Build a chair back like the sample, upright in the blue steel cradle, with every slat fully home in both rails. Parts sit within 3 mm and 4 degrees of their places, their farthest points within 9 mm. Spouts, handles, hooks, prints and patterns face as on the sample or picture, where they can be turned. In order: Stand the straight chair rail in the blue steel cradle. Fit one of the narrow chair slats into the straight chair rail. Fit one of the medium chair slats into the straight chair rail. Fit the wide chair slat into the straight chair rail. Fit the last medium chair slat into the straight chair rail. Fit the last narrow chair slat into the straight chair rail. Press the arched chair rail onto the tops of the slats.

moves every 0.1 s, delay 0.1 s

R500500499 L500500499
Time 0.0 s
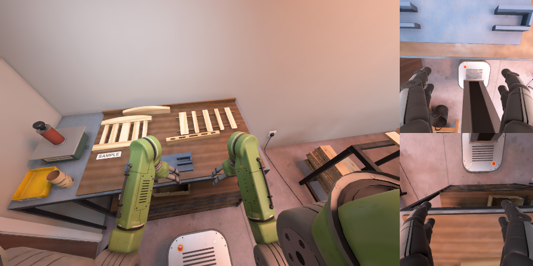C551 R532661312500600500401500484126t518426647i518574647m482574647r482426647e547622240 L457661308500600500599500516126t518574647i518426647m482426647r482574647e448622235

B503497506
B511491520
B522483538
R502501504 B531476552
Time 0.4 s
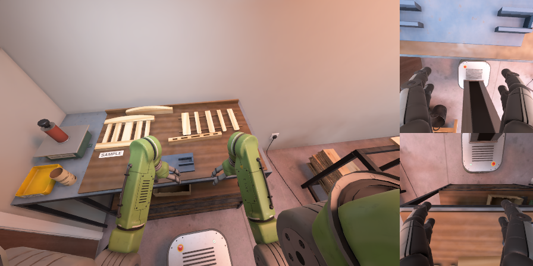C551 R532661313500600501401500484126t518426647i518574647m482574647r482426647e548622241 L457661309500600501599500516126t518574647i518426647m482426647r482574647e449622237

B535473560
B535473560
B531476553
B523482539
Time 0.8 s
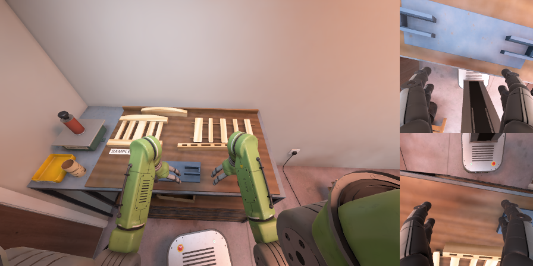C552 R531662312500600500401500484126t518426647i518574647m482574647r482426647e545622237 L456661307500600500599500516126t518574647i518426647m482426647r482574647e446622233

B512491521
hold
hold
hold
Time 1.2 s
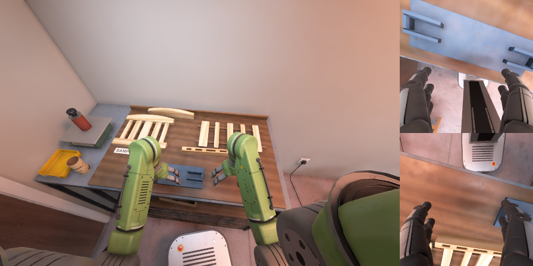C552 R532661311500600500401500484126t518426647i518574647m482574647r482426647e547622239 L456661306500600500599500516126t518574647i518426647m482426647r482574647e448622233

hold
hold
hold
hold
